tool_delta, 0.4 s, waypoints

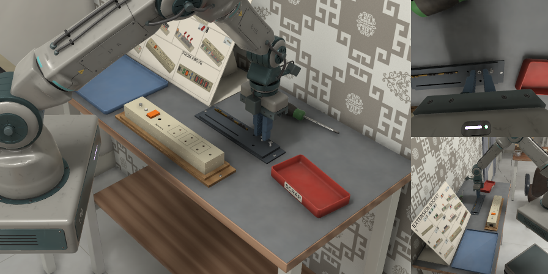R 123 915 1230, 0 100 0, 65 0 -76, 16. Base. Camera 951, -1 60 80, 100 1 0

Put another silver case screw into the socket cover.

R500500504
